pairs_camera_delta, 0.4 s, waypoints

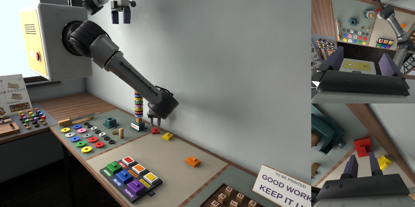R -2 123 1207, -2 94 33, 99 -4 16, 32. L -184 -435 1047, -2 94 34, 69 26 -68, 94. Base. Camera 583, 2 -94 -34

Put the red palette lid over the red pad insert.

R: position x=+1 y=+5 z=+10 rotation rx=+0.2 ry=-0.4 rz=-0.5 | L: position x=+0 y=+0 z=+0 rotation rx=-0.1 ry=+0.0 rz=+0.0 | base forward=+0 left=+0 turn_left=+0.0
